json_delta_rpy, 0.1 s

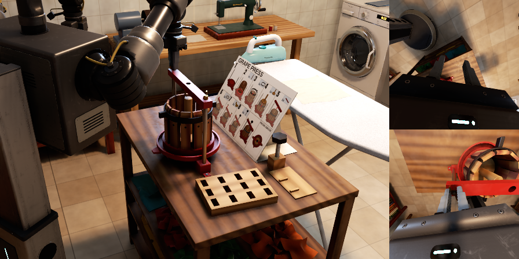R 605 -33 1112, 0 -1 -100, -36 -93 1, 16. L 451 312 1147, 0 0 -100, 96 29 0, 44. Base. Camera -596 -897 1681, 73 47 -50, 54 -84 1

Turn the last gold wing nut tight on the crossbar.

{"right": {"position": {"x": 0.0, "y": -0.1, "z": 0.0}, "rotation": {"roll": 0.5, "pitch": 0.2, "yaw": -9.2}, "grip": 0.00}}
